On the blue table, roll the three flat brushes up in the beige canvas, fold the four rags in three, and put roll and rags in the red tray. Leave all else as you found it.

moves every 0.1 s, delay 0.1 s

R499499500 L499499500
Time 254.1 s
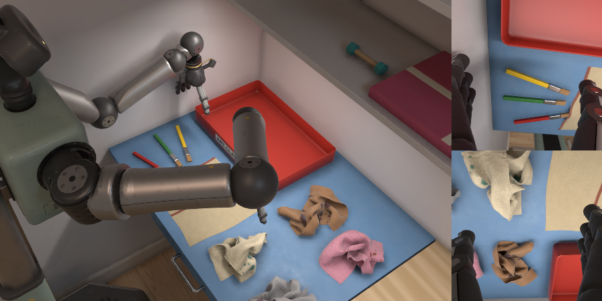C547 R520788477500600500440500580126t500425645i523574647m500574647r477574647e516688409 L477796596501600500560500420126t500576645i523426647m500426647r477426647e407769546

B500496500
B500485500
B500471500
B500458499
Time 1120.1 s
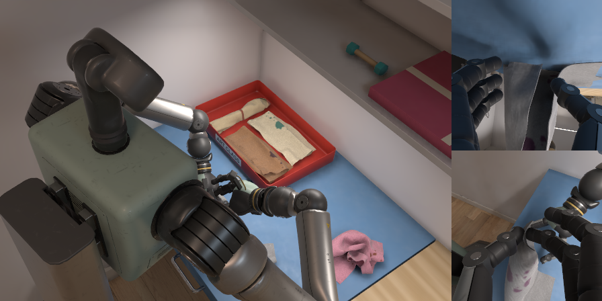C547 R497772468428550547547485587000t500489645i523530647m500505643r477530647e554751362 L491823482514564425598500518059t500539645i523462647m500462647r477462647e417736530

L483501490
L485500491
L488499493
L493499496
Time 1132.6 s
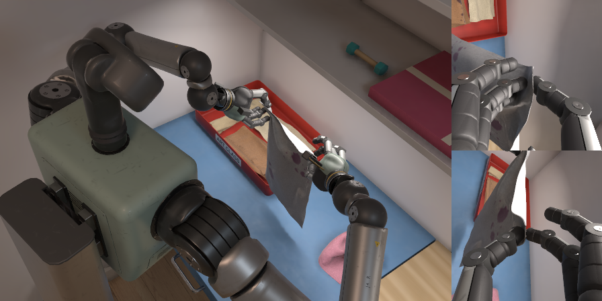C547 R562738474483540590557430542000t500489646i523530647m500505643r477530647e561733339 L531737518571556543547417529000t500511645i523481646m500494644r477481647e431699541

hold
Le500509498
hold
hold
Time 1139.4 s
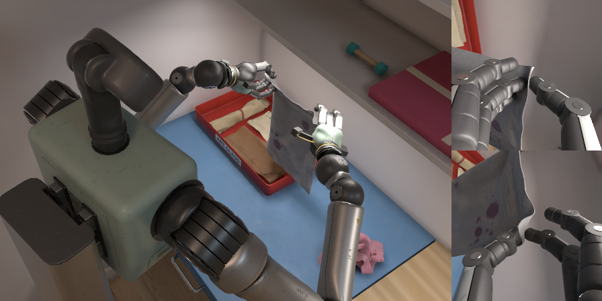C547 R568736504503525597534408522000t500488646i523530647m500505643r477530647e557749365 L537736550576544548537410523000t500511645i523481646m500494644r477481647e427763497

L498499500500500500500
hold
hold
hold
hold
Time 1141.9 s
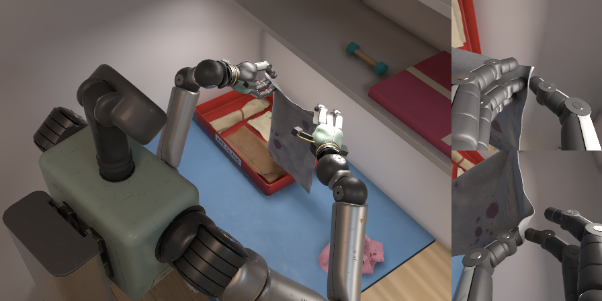C547 R568736505503525597534408522000t500488646i523530647m500505643r477530647e565760371 L537736550576544548537410523000t500511645i523481646m500494644r477481647e459774484

hold
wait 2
L498499499
R498498501 L498499501
R498498504500500499500 L497499504500499500500
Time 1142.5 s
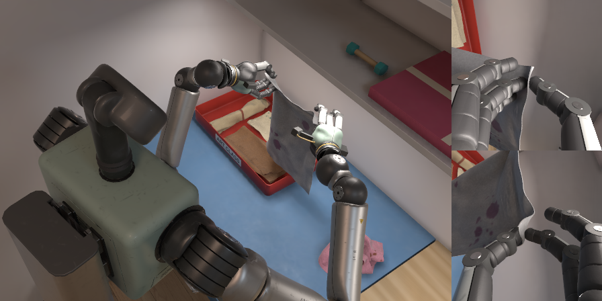C547 R568736505503525597534408522000t500488646i523530647m500505643r477530647e565760372 L537736550576544548537410523000t500511645i523481646m500494644r477481647e458774485

R497498509 L496499509500498499500
R496497513501500498500 L496499513501498499500
R496496515 L495500515501498499500
R496496516501500498500 L495499515501497498500
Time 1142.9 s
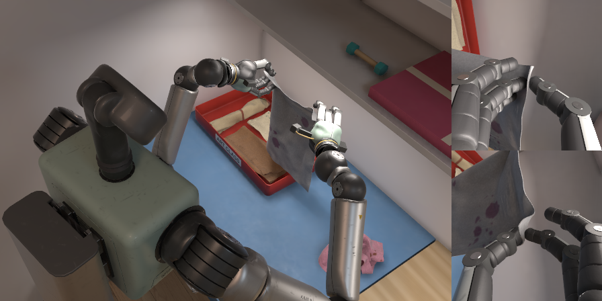C547 R567736509503524597532408522000t500488646i523530647m500505643r477530647e565761377 L536736554575543551536410523000t500511645i523481646m500494644r477481647e452775492

R497497515502500498500 L496499514501497498500
R496498514502500498500 L495500514501497498500
R496498514501500498500 L496499514
R496498515501500498500 L496499514501498499500
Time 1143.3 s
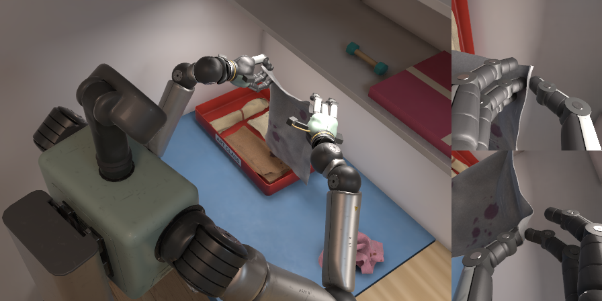C547 R566735516504522598529406520000t500488646i523530647m500505643r477530647e564762383 L534737561573541554533409524000t500511645i523481646m500494644r477481647e442775500

R497499515501500498500 L496499514501497499500
R497498515 L496500514501497498500
R496498514501500498500 L496499514501497498500
R496499514502500498500 L496500514501497499500
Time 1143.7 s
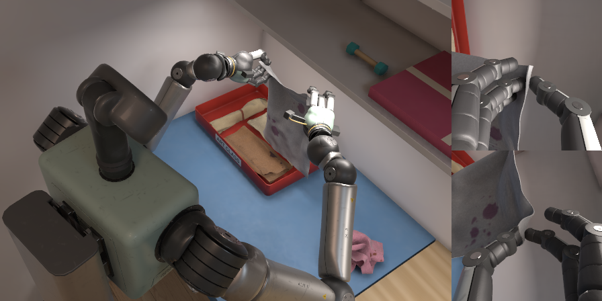C547 R564734523504521598527406519000t500488646i523530647m500505643r477530647e563762389 L533737567572539558530408524000t500511645i523481646m500494644r477481647e435774507

R497499514 L496500515500497499500
R497499515 L496500515500497499500e494496508
R496500515 L496500514500497499500
R495500515 L495500515501497500500
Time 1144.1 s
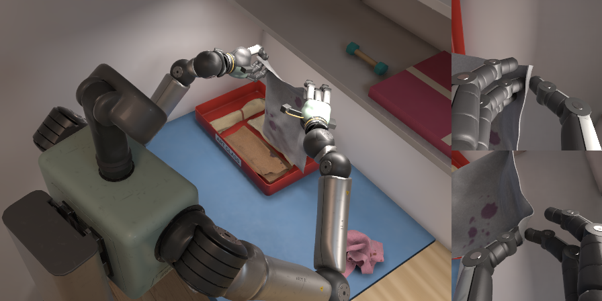C547 R563734530504519598526405517000t500488646i523530647m500505643r477530647e561762395 L532737574570538561528407525000t500511645i523481646m500494644r477481647e432772510

R495500515 L494500515501497500500
R494501516 L495500515500497500500
R496502515 L496501515500497500500
R497501514 L496500515500497500500
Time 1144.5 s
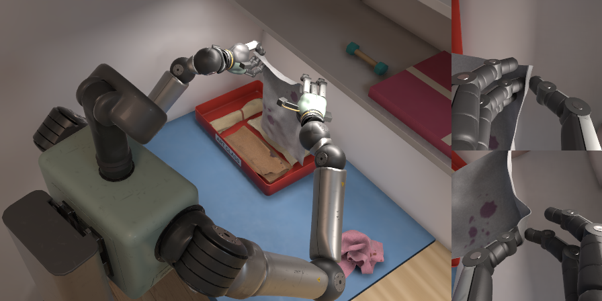C547 R561735537504519598526405517000t500488646i523530647m500505643r477530647e559762401 L530738581567537564527407526000t500511645i523481646m500494644r477481647e429770514

R498502513 L498501513500498500500
R499501512 L500501511500498500500
R502502511500501500500 L501502511500498500500e500495505
R503503511 L502502511500500500500e502496503
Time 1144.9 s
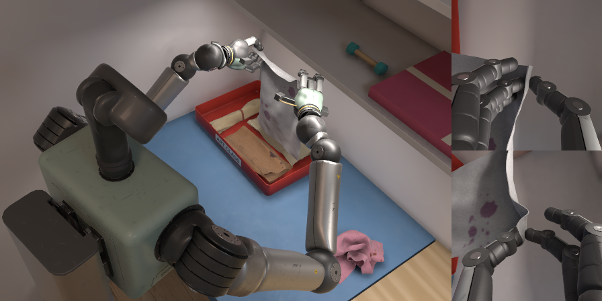C547 R560736543504519598525405517000t500488646i523530647m500505643r477530647e558762405 L530739587565538566526407527000t500511645i523481646m500494644r477481647e428768516

R505503511499501501500 L505503511500502500500e504496503
R507503511499501501500 L506503511
R507503511499501502500 L507504511500502500500
R508504511498501502500 L508504512500503500500
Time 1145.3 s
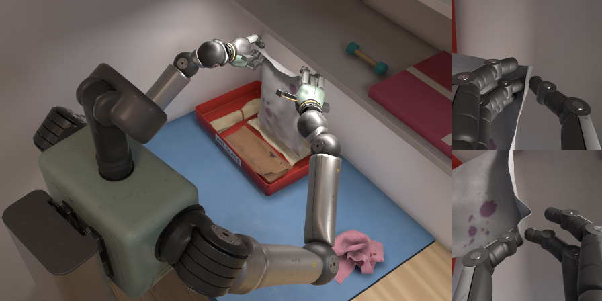C547 R563738549505521598527405518000t500488646i523530647m500505643r477530647e557760410 L532741593566538565527407527000t500511645i523481646m500494644r477481647e429766518

R509504511 L509504512500503499500
R510504510499501501500 L509505510501502500500
R510505509499501502500 L509504510501502500500
R511504509499501502500 L510503510500503500500
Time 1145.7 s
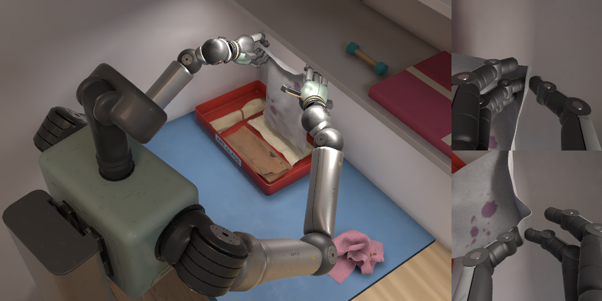C547 R567740554506523597530407520000t500488646i523530647m500505643r477530647e557757415 L536743599568538563528407525000t500511645i523481646m500494644r477481647e431763520

R511503509499501501500 L510503509500503500500
R511503509498501502500 L510503509500503500500e511493503
R510503509498500503500 L510503509500504500500
R511502508 L510502508500504500500
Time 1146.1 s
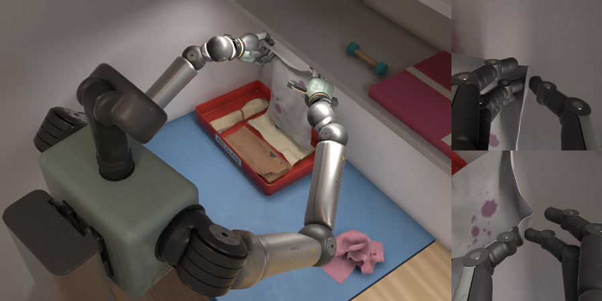C547 R571742558507525597532408522000t500488646i523530647m500505643r477530647e557755418 L540745603571538560529407524000t500511645i523481646m500494644r477481647e433761522

R511501508499500502500 L510502509500503500500
R511503508498500503500 L510502508500503500500
R511502508498500503500 L510502508500504499500
R511502508498500502500 L511503508500504499500
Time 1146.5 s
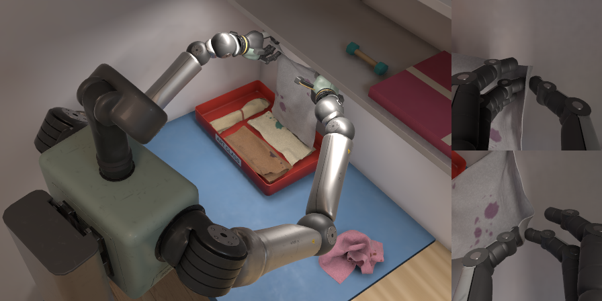C547 R577744564505528596536410525000t500488646i523530647m500505643r477530647e557749424 L546747608574538556530407523000t500511645i523481646m500494644r477481647e438755524

R510501507499500502500 L510502507500503500500
R508501504 L507501505500502500500
R505500501499500501500 L504499502500502500500
R502499499
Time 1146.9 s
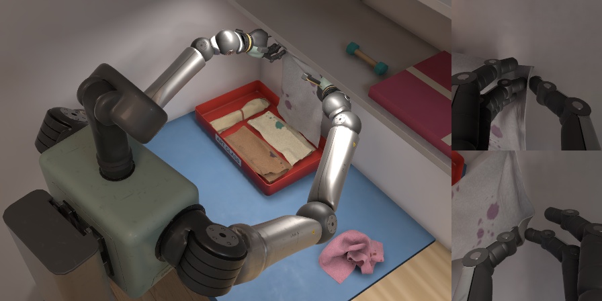C547 R581745567504530595538411526000t500488646i523530647m500505643r477530647e557745427 L550748611577538552531407521000t500511645i523481646m500494644r477481647e440751526

hold
hold
L500499499
L500499499
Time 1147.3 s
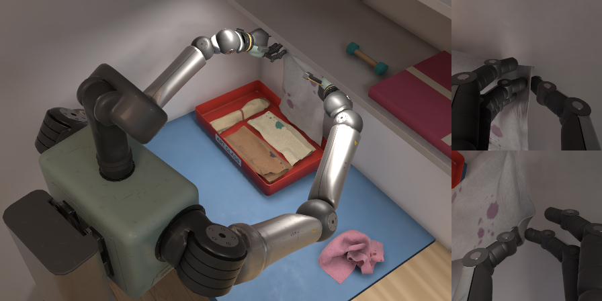C547 R581745567504531595538412527000t500488646i523530647m500505643r477530647e557745427 L550748611577538552531407521000t500511645i523481646m500494644r477481647e440751526

hold
hold
hold
L499498498
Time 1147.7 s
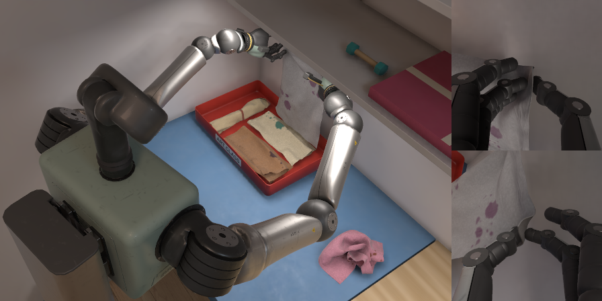C547 R581745567504531595538412527000t500488646i523530647m500505643r477530647e557745427 L550748612577538552531407521000t500511645i523481646m500494644r477481647e440751526

hold
hold
hold
R500498498
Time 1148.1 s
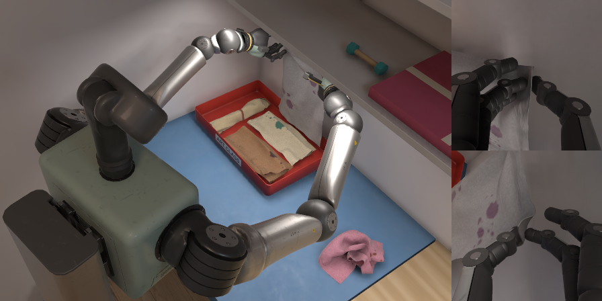C547 R581745567504531595538412527000t500488646i523530647m500505643r477530647e557745427 L550748611577538552531407521000t500511645i523481646m500494644r477481647e440751526

L500498498
Re502500502 Le506502500
R499498498e502503503 Le507505500
Re502506504 L500498498e506507502
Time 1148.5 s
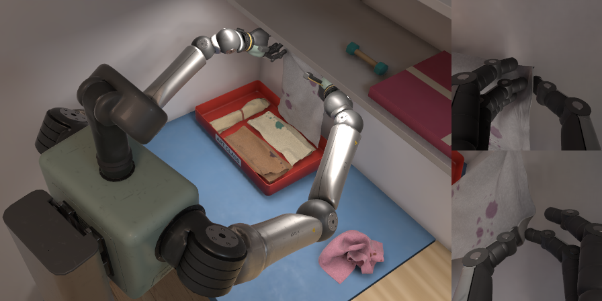C547 R581745567504531595538412527000t500488646i523530647m500505643r477530647e557746427 L550748611577538552531407521000t500511645i523481646m500494644r477481647e441753526

Re502506505 Le505506504
Re502507505 Le505508504
Re502507505 Le506507504
Re501507505 Le506507503
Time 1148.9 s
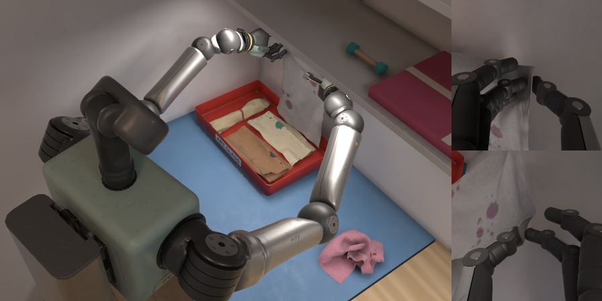C547 R581745567504531595538412527000t500488646i523530647m500505643r477530647e558750429 L550748611577538552531407521000t500511645i523481646m500494644r477481647e443757528

R500498499e501505505 Le505506503
R500499499e501504504 L499499498e505504502
Re500502503 L499500499e504502501
hold
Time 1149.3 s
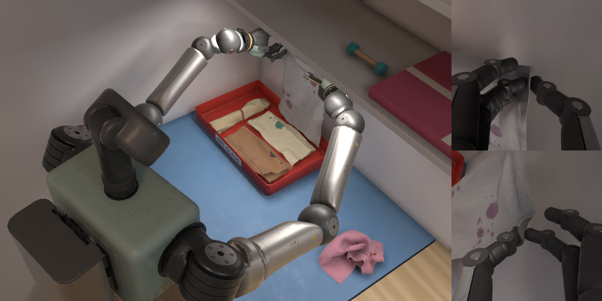C547 R582745567504531595538412527000t500488646i523530647m500505643r477530647e559753430 L550748611577538552531407521000t500511645i523481646m500494644r477481647e444760528

hold
hold
hold
hold
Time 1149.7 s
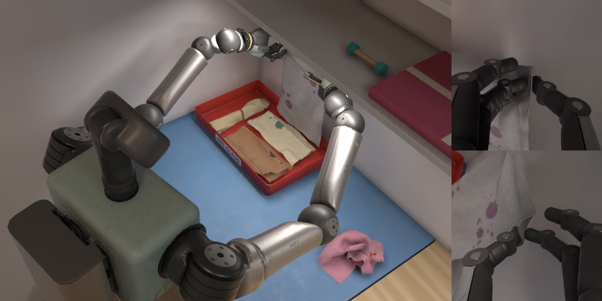C547 R581745567504531595538412527000t500488646i523530647m500505643r477530647e559753430 L550748611577538552531407521000t500511645i523481646m500494644r477481647e444760528

hold
hold
hold
R499502498500500502500 L499501498500500501500
R499506498499500503500 L499505498
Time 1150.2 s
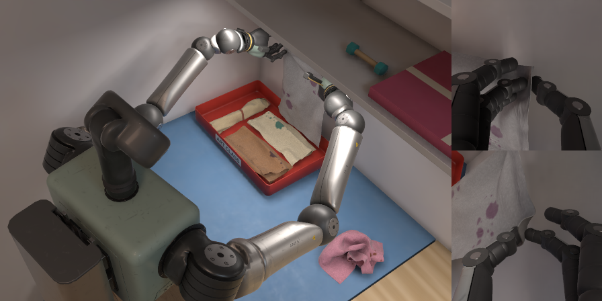C547 R581745567504531595539412527000t500488646i523530647m500505643r477530647e559753430 L550748611577538552531407521000t500511645i523481646m500494644r477481647e444760528

R498510498498500504500 L499509498499500502500
R498511498497500505500 L498511498498500503500
R496513496497500505500 L497511497498500503500
R495511495498501503500 L495511495499499502500
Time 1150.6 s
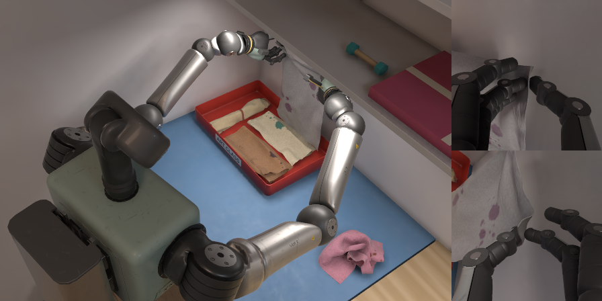C547 R581750567502534594544416530000t500488646i523530647m500505643r477530647e558754430 L550752611576541551534409523000t500511645i523481646m500494644r477481647e444761528

R493511493499501502500 L493511493499499502500
R492510493499500502500 L492510493498498503500
R492509493498500502500 L492508493497497504500
R492509493498501502500 L492509492497497504500
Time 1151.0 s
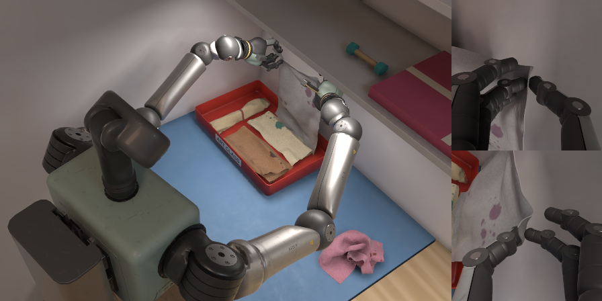C547 R578755565501536593547418531000t500488646i523530647m500505643r477530647e557758429 L547758609573546552537411526000t500511645i523481646m500494644r477481647e442764527

R491509492498501503500 L491509492498497504500
R490508492498500503500 L491508492498497504500
R490508492498500502500 L491507492498497503500
R490509492 L492509492497497503500
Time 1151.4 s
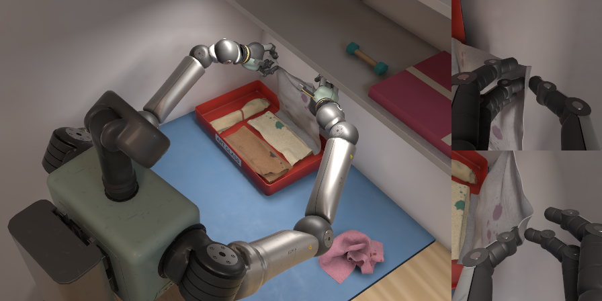C547 R574759562501540592551421534000t500488646i523530647m500505643r477530647e556762427 L543762606567552553541414531000t500511645i523481646m500494644r477481647e441767526

R491510493499500502500 L492509492e501507495
R491510493498500502500 L492508492498498502500
R491509493 L491509492498498502500
R491509493499500501500 L491509493499498502500
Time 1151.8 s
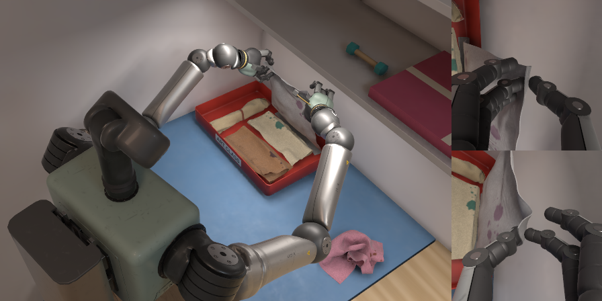C547 R571764559500542591553423535000t500488646i523530647m500505643r477530647e555766424 L540767603564556553543417536000t500511645i523481646m500494644r477481647e440770524

R492509493499501502500 L492510493499498502500
R492510493499501502500 L492509493498498502500
R492510493499500502500 L492509493498498502500
R492510493 L492510493498498502500
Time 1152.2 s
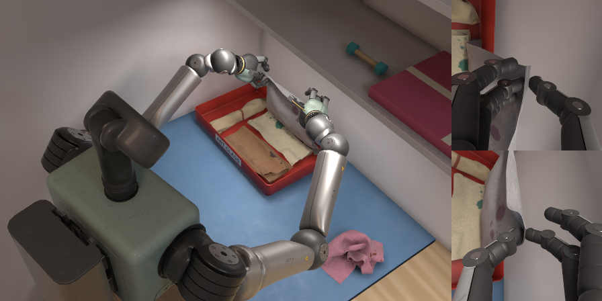C547 R567769556500543590555425536000t500488646i523530647m500505643r477530647e554770422 L536771601561559554544419539000t500511645i523481646m500494644r477481647e438774522

R492509493499500501500 L492509493499498502500
R491509493498500501500 L492509493499498502500
R492510493498500502500 L492509493498498502500
R492509493 L492509493498498502500
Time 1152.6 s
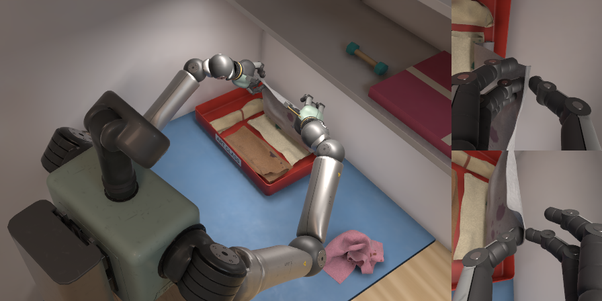C547 R564773554499545589556426538000t500488646i523530647m500505643r477530647e553773420 L533776598557562554545421542000t500511645i523481646m500494644r477481647e436776521

R494508494499500501500 L494508494499499502500
R495506496 L496505496499499501500
L497501498
R499500498
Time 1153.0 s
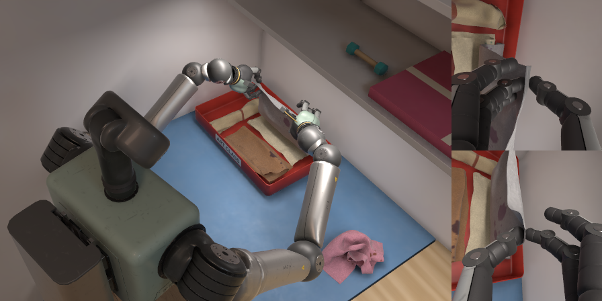C547 R561777552498546589557428539000t500488646i523530647m500505643r477530647e552775419 L531779597555564554545423545000t500511645i523481646m500494644r477481647e435778520

hold
L500499498
hold
hold
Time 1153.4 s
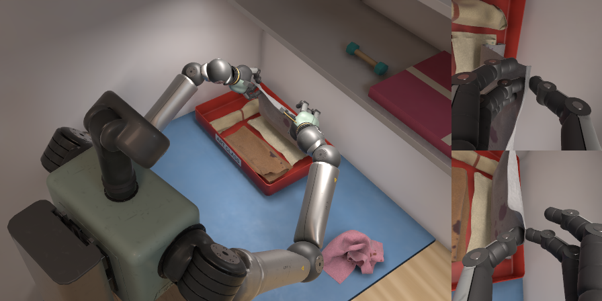C547 R561777552498546589557428539000t500488646i523530647m500505643r477530647e552775418 L531779596555564554545423545000t500511645i523481646m500494644r477481647e435778519

hold
hold
hold
hold
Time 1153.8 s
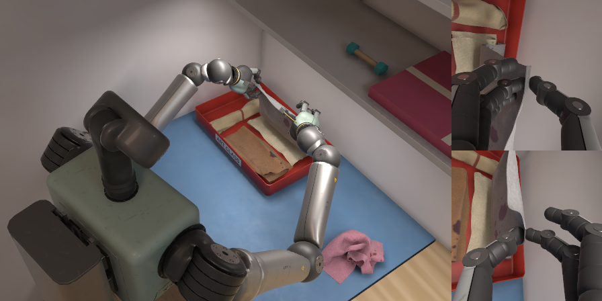C547 R561777552498546589557428539000t500488646i523530647m500505643r477530647e552775418 L531779596555564554545423545000t500511645i523481646m500494644r477481647e435778519

R497499498500501501500 L498499498
R495500496 L496499496500499501500
R493500494 L493500494e502504496
R493500493 L492500493500499501500
R492500493 L492500492499498501500
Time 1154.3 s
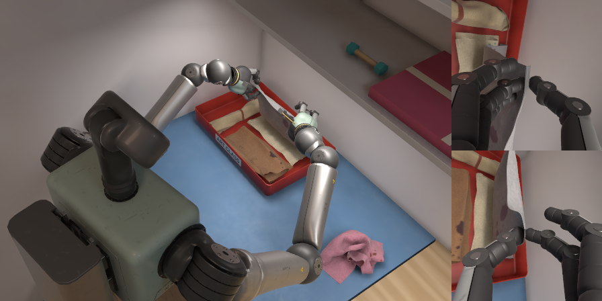C547 R559777551499546589558428538000t500488646i523530647m500505643r477530647e551777417 L529780595553565554546424546000t500511645i523481646m500494644r477481647e435780518

R491501493e501501496 L492499493
R491502493499500501500e501501496 L492501493499498501500
R492500493 L492501493
R491500493 L492500493500498501500
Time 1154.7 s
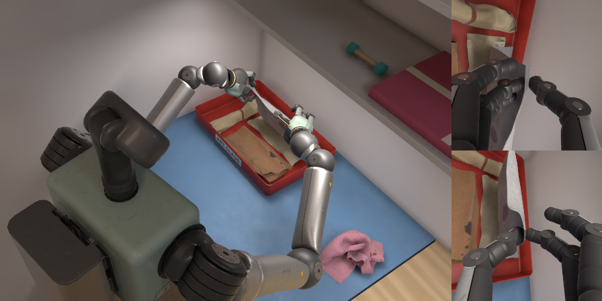C547 R556778548499547588559429539000t500488646i523530647m500505643r477530647e551779415 L525781592551566555545425548000t500511645i523481646m500494644r477481647e435782515

R491500494 L492500493
R493501495 L494501493499499500500
R496500495 L495500495499499500500
R498500497
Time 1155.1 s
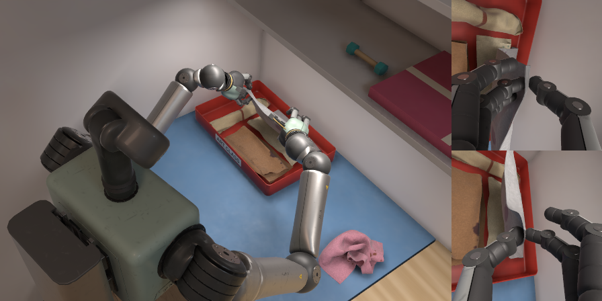C547 R553779546498547588559429539000t500488646i523530647m500505643r477530647e550780414 L523781590550567555545425549000t500511645i523481646m500494644r477481647e435784514

hold
R499499499
hold
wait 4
R501497499 L500497499
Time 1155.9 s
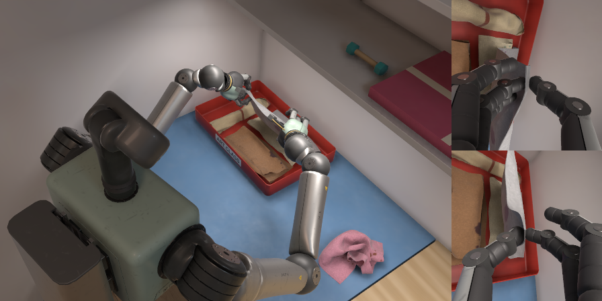C547 R552779546498547588559429539000t500488646i523530647m500505643r477530647e550781413 L522781590549567555545426550000t500511645i523481646m500494644r477481647e435784513

R501494500 L501494500
R502491501 L502491501501501499500
R504489502501500499500 L503489501
R504489502 L503489502501501499500
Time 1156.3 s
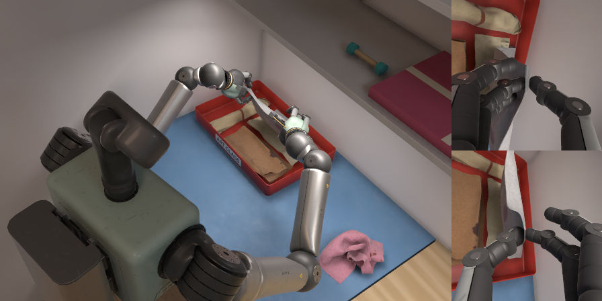C547 R554776547499547588558429539000t500488646i523530647m500505643r477530647e551779415 L523778591550566556545425549000t500511645i523481646m500494644r477481647e436783514

R504489502501499499500 L504489502502501498500
R504488502 L504489502502501498500
R504488502501500499500 L504489502501502499500
R504489502501500499500 L504489502501502499500
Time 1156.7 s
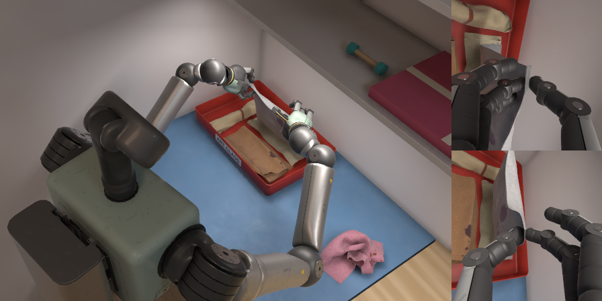C547 R555771548499546589557427538000t500488646i523530647m500505643r477530647e552777417 L525774592553564556544423546000t500511645i523481646m500494644r477481647e437781516

R505490502501500499500 L504490502501501499500
R505489502 L504489502502501499500
R504490502500500499500 L504489502502501498500
R504489502501499498500 L504489502501501498500e504495503
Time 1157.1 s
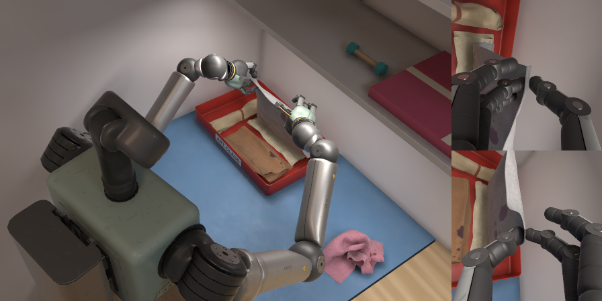C547 R558767550499545589556426538000t500488646i523530647m500505643r477530647e553774419 L527770594555562556543421544000t500511645i523481646m500494644r477481647e438779518

R505490503 L504490503501502499500e506494503
R506491503 L505490503501502499500
R506490503501500500500 L505490503501502499500
R506490502 L505490502501502499500
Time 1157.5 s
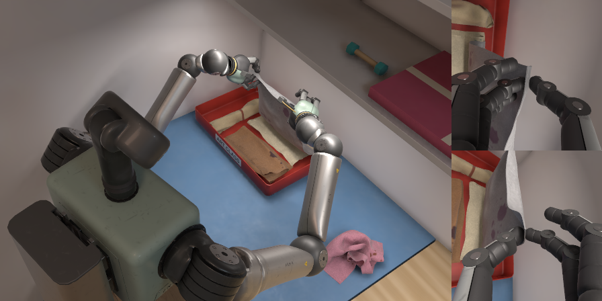C547 R560763552499544590555425537000t500488646i523530647m500505643r477530647e554771421 L529766596557560556543420542000t500511645i523481646m500494644r477481647e440776519

R506490502501500499500 L505490503502501498500
R506490503 L506490503502501498500
R506491503 L506491503501502499500
R506491504501500500500 L506490503501502499500
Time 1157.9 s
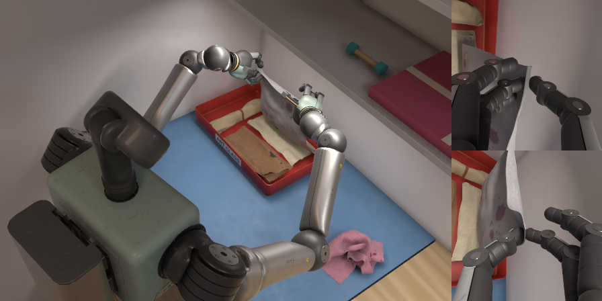C547 R563760553499543590554425537000t500488646i523530647m500505643r477530647e555768423 L532762598560558555543418539000t500511645i523481646m500494644r477481647e441774521

R506491503501500499500 L506491503501502499500
R505493502 L505493502501501499500
R503494501 L503494501501501499500
R501496500 L501496500
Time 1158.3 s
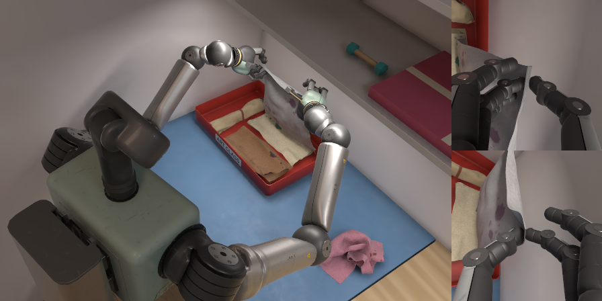C547 R565757555499543590554424536000t500488646i523530647m500505643r477530647e556765424 L535760599562556555542417537000t500511645i523481646m500494644r477481647e441771523

hold
hold
hold
hold
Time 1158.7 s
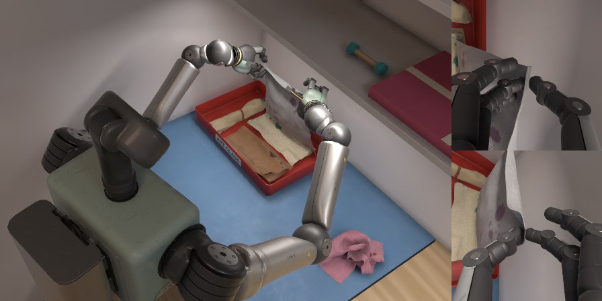C547 R565756555500543590554424536000t500488646i523530647m500505643r477530647e556765425 L535760600562556555542417537000t500511645i523481646m500494644r477481647e441771523

hold
hold
hold
hold
R499501498 L498501498
